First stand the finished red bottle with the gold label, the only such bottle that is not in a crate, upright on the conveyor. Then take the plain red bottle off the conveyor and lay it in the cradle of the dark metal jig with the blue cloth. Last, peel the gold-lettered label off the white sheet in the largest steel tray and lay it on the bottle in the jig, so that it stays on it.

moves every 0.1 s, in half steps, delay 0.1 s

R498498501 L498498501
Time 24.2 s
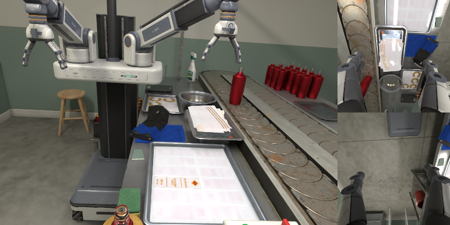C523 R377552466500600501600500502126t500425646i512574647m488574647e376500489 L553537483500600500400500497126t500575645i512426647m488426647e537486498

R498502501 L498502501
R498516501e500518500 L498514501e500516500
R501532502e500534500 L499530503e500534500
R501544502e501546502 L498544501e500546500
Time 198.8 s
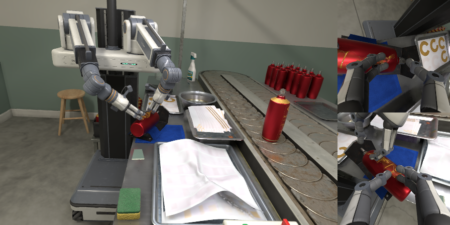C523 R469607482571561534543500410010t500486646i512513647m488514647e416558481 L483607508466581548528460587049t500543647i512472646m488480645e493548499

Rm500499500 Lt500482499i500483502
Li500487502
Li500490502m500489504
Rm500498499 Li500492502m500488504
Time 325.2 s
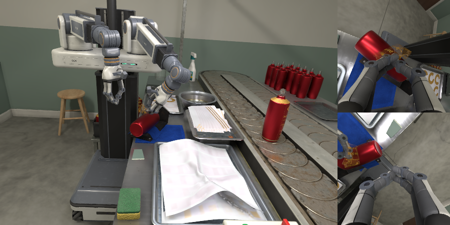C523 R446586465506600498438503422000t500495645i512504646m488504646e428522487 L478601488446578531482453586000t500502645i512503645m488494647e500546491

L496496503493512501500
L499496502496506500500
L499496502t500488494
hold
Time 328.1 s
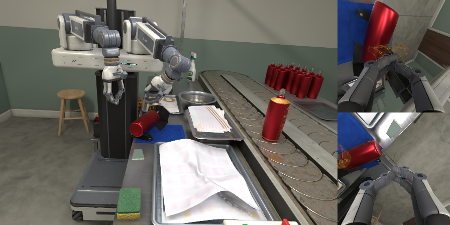C523 R446586465506600498438503422000t500495645i512504646m488504646e428522487 L478591490446578532416448487000t500501645i512502645m488496646e499537493

L498494504516476490500
L499494502513482493500
L499496502507488495500
L499498502504494497500
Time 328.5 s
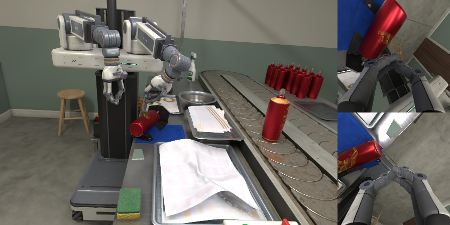C523 R446586465506600498438503422000t500495645i512504646m488504646e428522487 L478590491447578532416456468000t500501645i512502645m488496646e499537493

hold
hold
hold
hold
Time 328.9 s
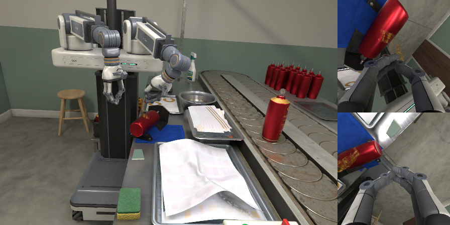C523 R446586465506600498438503422000t500495645i512504646m488504646e428522487 L478590491447578532416457466000t500501645i512502645m488496646e499537493

hold
hold
hold
hold
hold
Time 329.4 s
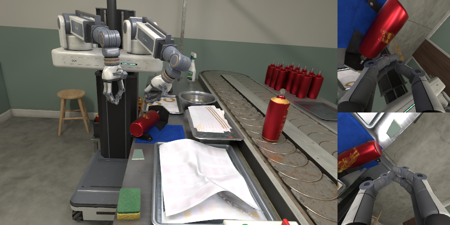C523 R446586465506600498438503422000t500495645i512504646m488504646e428522487 L478590491447578532416456467000t500501645i512502645m488496646e499537493

hold
hold
hold
hold
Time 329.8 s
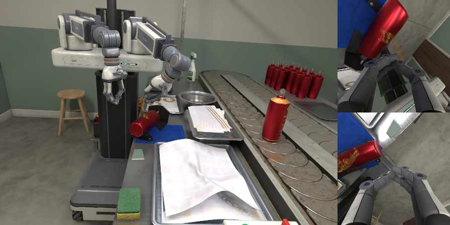C523 R446586465506600498438503422000t500495645i512504646m488504646e428522487 L478590491447578532416456467000t500501645i512502645m488496647e499537493

hold
hold
hold
hold
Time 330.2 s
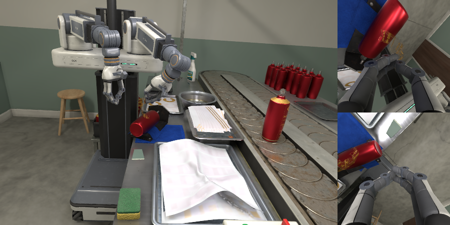C523 R446586465506600498438503422000t500495645i512504646m488504646e428522487 L478590491447578532416456467000t500501645i512502645m488496647e499537493

hold
hold
hold
hold
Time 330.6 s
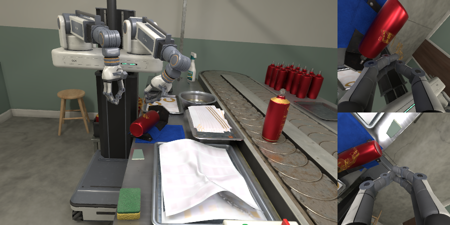C523 R446586465506600498438503422000t500495645i512504646m488504646e428522487 L478590491447578532416456467000t500501645i512502645m488496647e499537493

hold
hold
hold
hold
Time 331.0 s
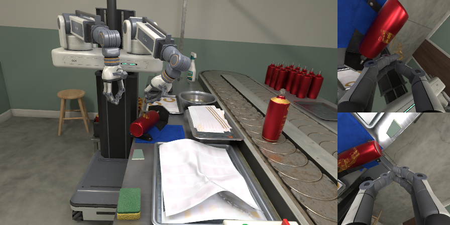C523 R446586465506600498438503422000t500495645i512504646m488504646e428522487 L478590491447578532416456467000t500501645i512502645m488496647e499537493

hold
hold
hold
hold
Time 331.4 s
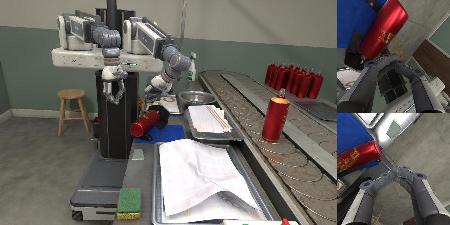C523 R446586465506600498438503422000t500495645i512504646m488504646e428522487 L478590491447578532416456467000t500501645i512502645m488496647e499537493

hold
hold
hold
hold
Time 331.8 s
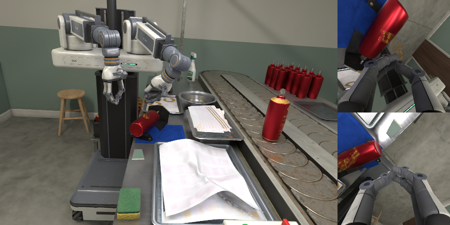C523 R446586465506600498438503422000t500495645i512504646m488504646e428522487 L478590491447578532416456467000t500501645i512502645m488496647e499537493

hold
hold
hold
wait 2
R478496495499492497500 L499490497497508496500
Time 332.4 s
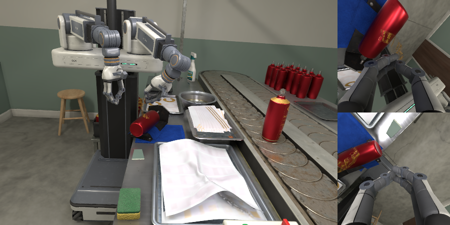C523 R446586465506600498438503422000t500495645i512504646m488504646e428522487 L478590491447578532416456467000t500501645i512502645m488496647e499537493

R456494489498482495500 L497480494495516493500
R433490481499474493500 L494474490494522490500
R420488476499468493500 L493472487492528489500
R410488473499462493500 L494474486491532491500
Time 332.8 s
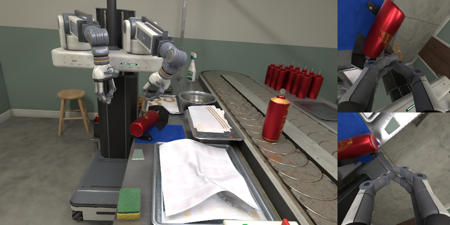C523 R433584461511599499453505412000t500495645i512504646m488504646e415521485 L477586489457583535410461482000t500501645i512502645m488496647e494531490

R407490474500460491500 L494482486492534494500
R406490473500460491500 L494490486496536495500
R408488473499462493500 L492494485496538498500
R415488474499464493500 L492494485496538498500
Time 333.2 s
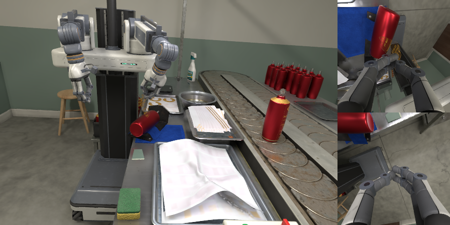C523 R414582456518598504480507402000t500495645i512504646m488504646e397520478 L476584486470586542407464508000t500501645i512502645m488496647e487528484

R423490475499466493500 L492496485496536498500
R439492482500474496500 L492496485496536498500
R460494490499482497500 L492496485496536498500
R479496496 L494494486496536498500
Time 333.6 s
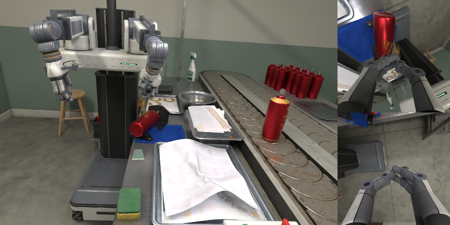C523 R401581452521597507500507400000t500495645i512504646m488504646e385520473 L475583482483587546412465533000t500501645i512502645m488495647e480527478

L494494486496536498500
L494496486496536498500
L494496486496538498500
L491496486498538499500
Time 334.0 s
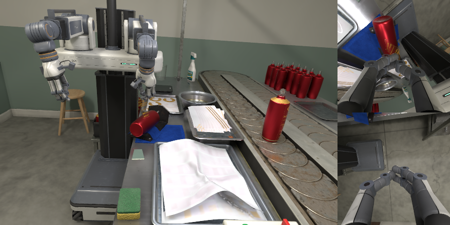C523 R400581451521597507500507400000t500495645i512504646m488504646e384520472 L474583479497589546424467557000t500501645i512502645m488495647e473526475

L490498488498536499500
L492498489500536500500
L491498491503536499500
L491500491503538499500
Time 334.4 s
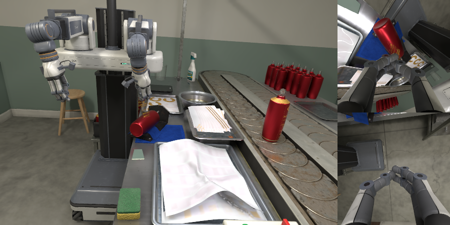C523 R400581451521597507500507400000t500495645i512504646m488504646e385520472 L473583476509588546442467575000t500501645i512502645m488495647e466526473

L491500491501538498500
L492498489501536498500
L492498489503536499500
L492500489503536499500
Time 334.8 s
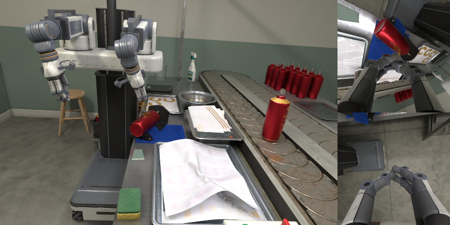C523 R400581451521597507500507400000t500495645i512504646m488504646e385520472 L471583473522587543464466587000t500501645i512502645m488495647e459527472

L491500491503536499500
L491500491501534498500
L492498494500530500500
L496498495500524500500
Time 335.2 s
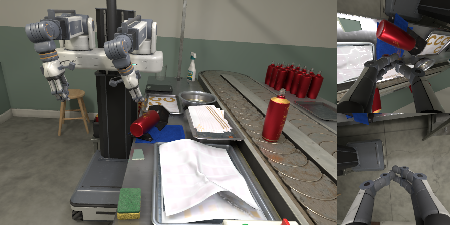C523 R400581451521597507500507400000t500495645i512504646m488504646e385520472 L470583471533587537486465593000t500501645i512502645m488495647e452527473

L497498496500516500500
L498498499500508500500
hold
hold
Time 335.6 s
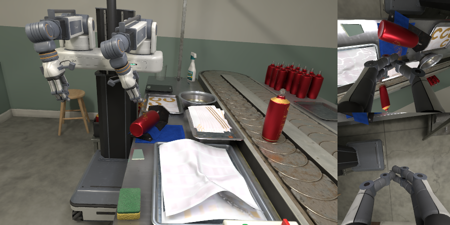C523 R400581451521597507500507400000t500495645i512504646m488504646e385520472 L470583470536587535493465594000t500501645i512502645m488495647e451527474

L499498502500500500500
hold
R501498503 L501500503
hold
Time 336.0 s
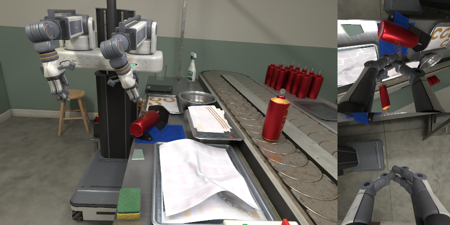C523 R400581451521597507500507400000t500495645i512504646m488504646e385520472 L470583471536587535494465594000t500501645i512502645m488495647e451527474

R501498503
hold
hold
hold
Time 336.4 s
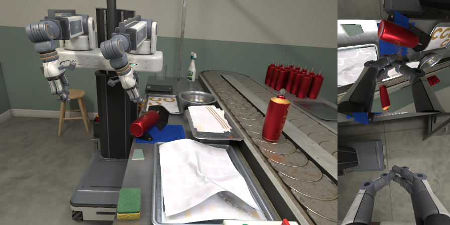C523 R400581452521597507500507400000t500495645i512504646m488504646e385520472 L470583471536587535493465593000t500501645i512502645m488495647e451528474

hold
hold
hold
hold
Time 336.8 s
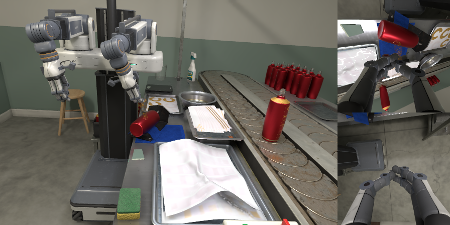C523 R400581452521597507500507400000t500495645i512504646m488504646e385520472 L470583471536587535493465593000t500501645i512502645m488495647e451528474

hold
hold
hold
hold
L499488502496500503500
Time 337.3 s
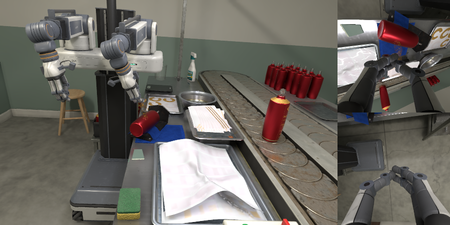C523 R400581452521597507500507400000t500495645i512504646m488504646e385520472 L470583471536587535493465593000t500501645i512502645m488495647e451528474

L497480501492500507500
L495476497490500511500
L492478494489500512500
L489484490489500512500
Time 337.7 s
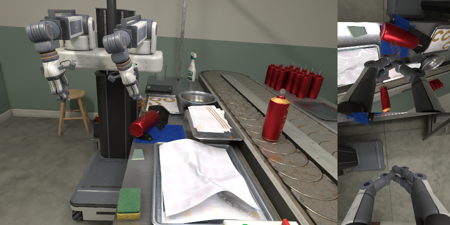C523 R400581452521597507500507400000t500495645i512504646m488504646e385520472 L468580470529591529496471596000t500501645i512502645m488495647e453522477

L487488486487500511500
L488492489490500511500
L491494491492500507500
L496496495495500504500
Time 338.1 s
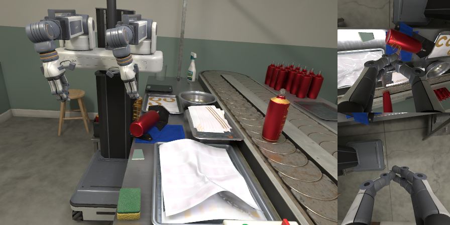C523 R400581452521597507500507400000t500495645i512504646m488504646e385520472 L466578467523595522497478597000t500501645i512502645m488495647e454520478

hold
hold
hold
hold
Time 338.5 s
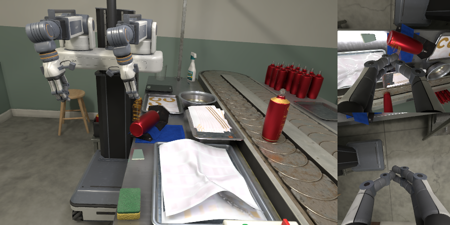C523 R400581452521597507500507400000t500495645i512504646m488504646e385520472 L466578467522595522498478598000t500501645i512502645m488495647e454519478

hold
hold
hold
hold
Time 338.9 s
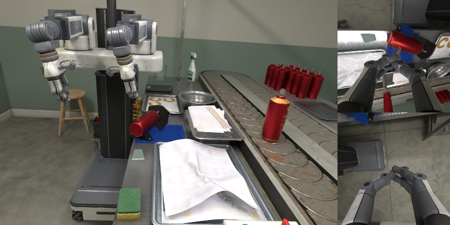C523 R400581452521597507500507400000t500495645i512504646m488504646e385520472 L466578467522595522498478598000t500501645i512502645m488495647e454519478

hold
hold
hold
hold
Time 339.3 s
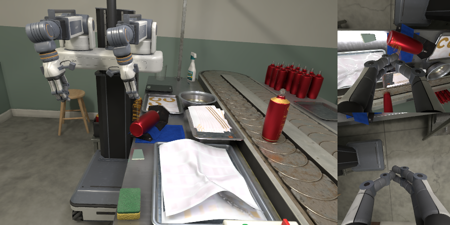C523 R400581452521597507500507400000t500495645i512504646m488504646e385520472 L466578467522595522498478598000t500501645i512502645m488495647e454519478

hold
hold
hold
hold
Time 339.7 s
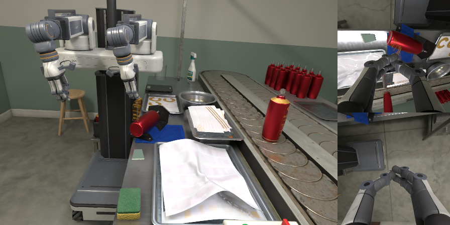C523 R400581452521597507500507400000t500495645i512504646m488504646e385520472 L466578467522595522498478598000t500501645i512502645m488495647e454519478

hold
hold
hold
L501500503
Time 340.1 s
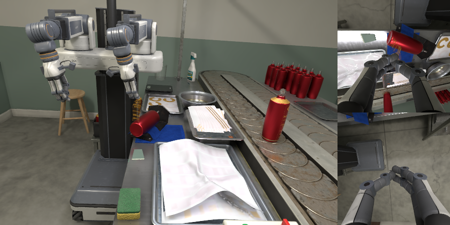C523 R400581452521597507500507400000t500495645i512504646m488504646e385520472 L466578467522595522498478598000t500501645i512502645m488495647e454519478

L503506504501500503500
L507514504502500505500
L510518507503500508500
L512516511502500513500
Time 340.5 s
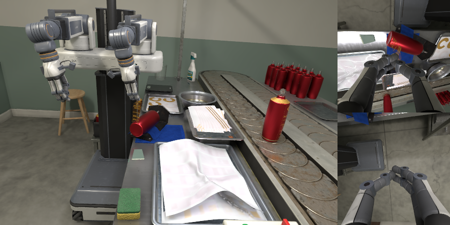C523 R400581452521597507500507400000t500495645i512504646m488504646e385520472 L467581467519596523498477597000t500501645i512502645m488495647e457521478

L516514517504500518500
L519512524505500521500
L520512526507500522500
L520512526506498523500
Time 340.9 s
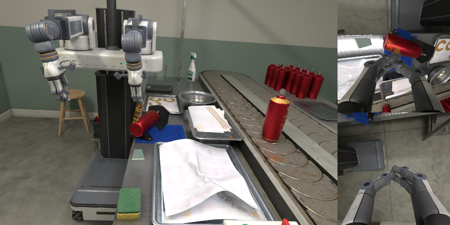C523 R400581452521597507500507400000t500495645i512504646m488504646e385520472 L470584471505596527502473596000t500501645i512502645m488494647e466524480

L519516524506498523500
R504498502 L518518521507500522500
R519504507503504495500 L517520520507500522500
R541510512506508489500 L515520519506500523500
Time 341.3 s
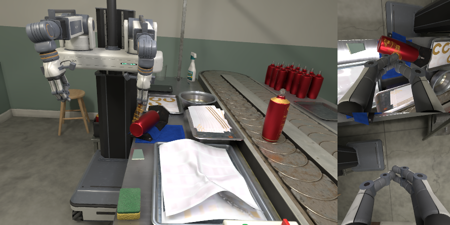C523 R402581452523597508499508400000t500495645i512504646m488504646e385520473 L474588476488594531506469595000t500501645i512502645m488494647e476528481

R562518519509512487500 L515522519506500523500
R577522522511516483500 L516522517507500522500
R584524526512518481500 L516524517507498522500
R586524525511518479500 L513524514505498521500
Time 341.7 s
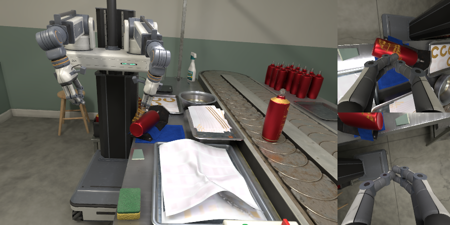C523 R417586456534593512490516402000t500495645i512504646m488504646e392526474 L477594480472589535511466594000t500501645i512502645m488494647e486534481

R588526526511518479500 L511526513505500521500
R588526526513520480500 L511526513505500521500
R587524527513520480500 L511526513506500519500
R587524527511518479500 L511524510505500516500
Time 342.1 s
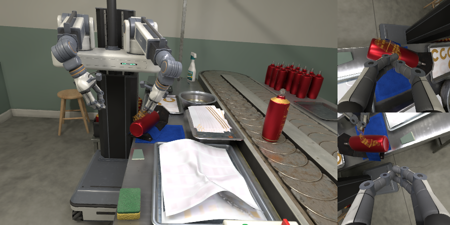C523 R437592461549586514479527406000t500495645i512504646m488504646e400534477 L479599482459583539516465592000t500501645i512502645m488494648e495542481

R582522525510518480500 L507520508504500513500
R572520522509516482500 L505516507503500511500
R556516518507512486500 L502508505
R538510513506508489500 L501502503501500503500
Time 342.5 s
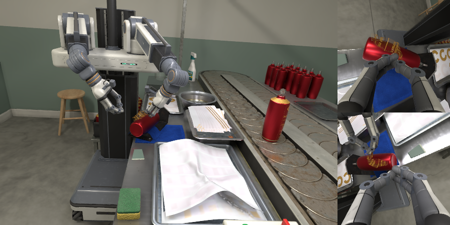C523 R453597466561578513473536411000t500495645i512504646m488504646e407541481 L480603483453578541519464591000t500501645i512502645m488494648e499548480

R519504507
hold
hold
hold
hold
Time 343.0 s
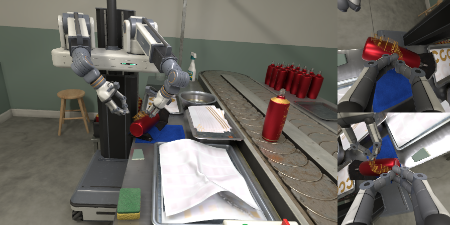C523 R455597467563577513472538412000t500495645i512504646m488504646e408543481 L480603483452578541519463591000t500501645i512502645m488494648e500548480

hold
R498498499
hold
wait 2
R511502517495498497500 L500496504496500503500
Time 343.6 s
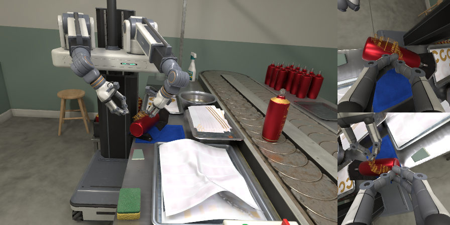C523 R455597466563577513472538412000t500495645i512504646m488504646e408543481 L480603483452578541519463591000t500501645i512502645m488494648e500548480

R525508531492494494500 L501496507493500505500
R532510542490490493500 L500496509493500505500
R535510541489490492500 L500498509495500506500
R534512543489490492500 L502498510495498506500
